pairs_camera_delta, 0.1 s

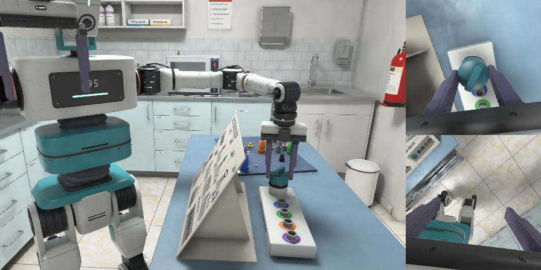R -311 -93 592, -1 95 30, -79 18 -59, 128. L 240 124 914, -1 96 30, 99 5 -15, 58. Base. Camera 495, 1 -95 -30

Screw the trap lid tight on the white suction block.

R: position x=+0 y=+0 z=+0 | L: position x=+0 y=-1 z=+1 rotation rx=-0.2 ry=+25.8 rz=+8.0 grip=-10 | base forward=+0 left=+0 turn_left=+0.0
